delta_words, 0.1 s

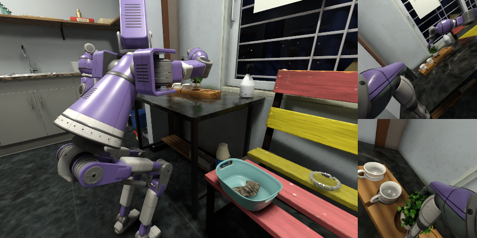R 129 142 1304, 0 100 0, 41 0 91, 85, tips 15 -13 123, 21 90 125, 4 83 125, -12 94 122. L -454 48 1263, 31 94 15, -84 35 -41, 88, tips 15 5 125, 21 -98 126, 4 -98 125, -12 -99 122. Base. Camera 551, -1 33 94, 100 3 0

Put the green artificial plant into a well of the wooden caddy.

R left 2 down 5 away 1 tipright 2 close 15t499516504i500490500m500495500r500499500 L right 0 open 1t500500500m500499500r500500500 B500500500
